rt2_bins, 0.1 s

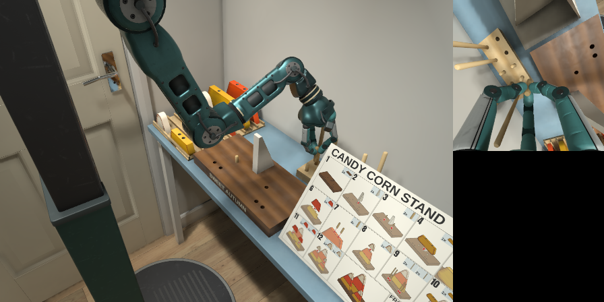R 506 -110 171, 4 -16 -99, -58 80 -16, 5, tips 0 -12 151, 8 5 151, -10 6 151. Base. Camera -94 -629 780, 39 67 -63, 86 -51 -2

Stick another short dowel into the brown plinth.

0 111 134 121 133 126 124 219 128 128 128 128 128 128 128 128 128 128 128 128
